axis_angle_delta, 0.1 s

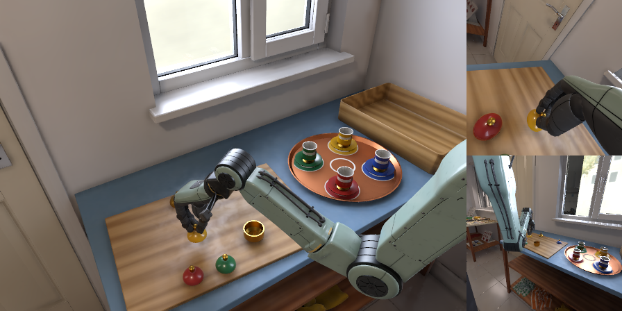R 559 282 853, 0 0 -100, 92 40 0, 5, tips 20 42 149, 31 66 150, 9 67 150, -13 49 74. Base. Camera -27 502 1543, 69 -41 -60, -54 -84 -4

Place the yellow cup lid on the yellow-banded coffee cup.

position: 0.8 -5.4 0.7; rotation: -0.05 0.07 -1.00 3.2; gripper: 0.0; thumb: 0.0 0.4 -0.1; index: -0.1 -0.1 -0.1; middle: 0.0 -0.1 0.0; ring: 0.0 0.0 0.1
base: 0.0 0.0 0.0
